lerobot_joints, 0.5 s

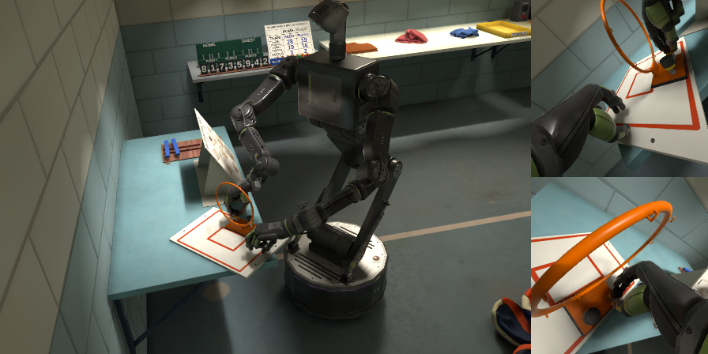R joints 69 3 -95 67 37 -98 126, 555 -46 765, 9 -4 -100, 55 -83 8, 19, tips 13 33 124, 24 68 125, 6 65 125, -9 40 65, -21 39 58. L joints 39 21 -31 54 88 -45 -67, 631 138 739, 26 -32 -91, -57 71 -41, 29, tips 16 -26 124, 24 -69 125, 6 -70 125, -10 -40 66, -22 -39 59. Torso joints 381. Base. Camera 1428 1037 1724, -59 -62 -51, -70 71 -6
{"right_j1.pos": 69.3, "right_j2.pos": 2.7, "right_j3.pos": -95.1, "right_j4.pos": 66.6, "right_j5.pos": 37.0, "right_j6.pos": -98.3, "right_j7.pos": 125.9, "right_grip.pos": 19, "right_thumb_x.pos": 12.7, "right_thumb_y.pos": 32.9, "right_thumb_z.pos": 124.2, "right_index_x.pos": 23.8, "right_index_y.pos": 67.8, "right_index_z.pos": 125.2, "right_middle_x.pos": 6.2, "right_middle_y.pos": 65.5, "right_middle_z.pos": 124.6, "right_ring_x.pos": -9.4, "right_ring_y.pos": 40.3, "right_ring_z.pos": 65.0, "right_little_x.pos": -21.1, "right_little_y.pos": 39.4, "right_little_z.pos": 58.2, "left_j1.pos": 39.5, "left_j2.pos": 21.1, "left_j3.pos": -30.9, "left_j4.pos": 54.3, "left_j5.pos": 88.4, "left_j6.pos": -44.9, "left_j7.pos": -66.9, "left_grip.pos": 30, "left_thumb_x.pos": 15.6, "left_thumb_y.pos": -25.7, "left_thumb_z.pos": 124.4, "left_index_x.pos": 24.0, "left_index_y.pos": -69.3, "left_index_z.pos": 125.3, "left_middle_x.pos": 6.5, "left_middle_y.pos": -69.5, "left_middle_z.pos": 125.0, "left_ring_x.pos": -10.0, "left_ring_y.pos": -40.3, "left_ring_z.pos": 65.7, "left_little_x.pos": -21.6, "left_little_y.pos": -39.0, "left_little_z.pos": 59.5, "t1.pos": 380.7, "forward.pos": 0.0, "left.pos": 0.0, "turn_left.pos": 0.0}

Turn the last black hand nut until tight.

{"right_j1.pos": 76.3, "right_j2.pos": 21.0, "right_j3.pos": -106.2, "right_j4.pos": 88.9, "right_j5.pos": 31.3, "right_j6.pos": -62.5, "right_j7.pos": 86.9, "right_grip.pos": 30, "right_thumb_x.pos": 14.0, "right_thumb_y.pos": 25.1, "right_thumb_z.pos": 124.1, "right_index_x.pos": 23.9, "right_index_y.pos": 69.1, "right_index_z.pos": 125.2, "right_middle_x.pos": 6.2, "right_middle_y.pos": 67.8, "right_middle_z.pos": 124.7, "right_ring_x.pos": -9.4, "right_ring_y.pos": 40.4, "right_ring_z.pos": 65.2, "right_little_x.pos": -20.9, "right_little_y.pos": 39.4, "right_little_z.pos": 58.8, "left_j1.pos": 39.0, "left_j2.pos": 20.6, "left_j3.pos": -30.6, "left_j4.pos": 53.1, "left_j5.pos": 88.9, "left_j6.pos": -44.9, "left_j7.pos": -68.5, "left_grip.pos": 45, "left_thumb_x.pos": 14.7, "left_thumb_y.pos": -12.3, "left_thumb_z.pos": 125.6, "left_index_x.pos": 24.0, "left_index_y.pos": -69.5, "left_index_z.pos": 125.3, "left_middle_x.pos": 6.4, "left_middle_y.pos": -69.7, "left_middle_z.pos": 125.1, "left_ring_x.pos": -10.1, "left_ring_y.pos": -40.4, "left_ring_z.pos": 65.8, "left_little_x.pos": -21.3, "left_little_y.pos": -39.1, "left_little_z.pos": 59.5, "t1.pos": 380.5, "forward.pos": 0.0, "left.pos": 0.0, "turn_left.pos": 0.0}
